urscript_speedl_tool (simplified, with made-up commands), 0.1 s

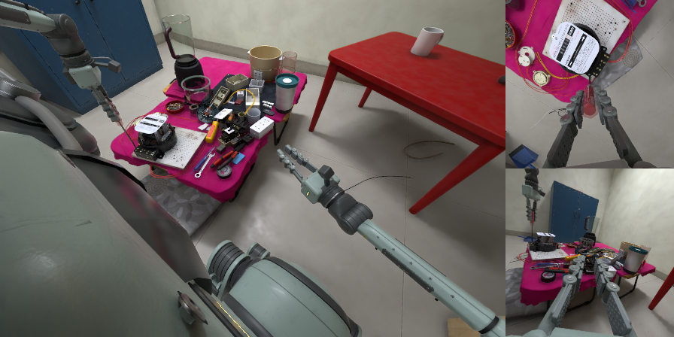R 98 429 399, -56 0 83, 83 0 56, 20. L -465 401 556, 0 100 0, 42 0 -91, 20. Camera 605, 0 78 62, 100 0 0

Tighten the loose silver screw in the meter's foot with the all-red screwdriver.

right: speedl(in_tool([0.000, 0.000, 0.000, 0.00, 0.00, 0.00]), a=5)
right: rq_move(211)
left: speedl(in_tool([0.004, 0.005, 0.003, -0.05, 0.04, -2.01]), a=5)
left: rq_move(255)
